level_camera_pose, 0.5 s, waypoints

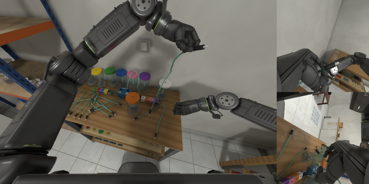R 209 437 268, -33 71 62, -87 3 -49, 16, tips 14 20 90, 14 59 91, 5 36 62, -8 34 55, -18 33 50. L 171 134 282, 41 58 -71, -87 0 -50, 0, tips 14 -32 90, 16 -45 92, 5 -38 53, -8 -36 47, -18 -35 43. Base. Head 0 49. Camera 673, 0 75 66, 100 0 0
R552609317467571562413503451016t500500500i500500500m500500500r500500500l500500500 L543534321541558429413500450000t500500500i500500500m500500500r500500500l500500500 B500500500 E500500

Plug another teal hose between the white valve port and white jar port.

R545603316464570562414499450016t500499500i500501500l501500499 L543533321541558429413500450000t502487492i503516489m500499498r500499498l500499499 E501500
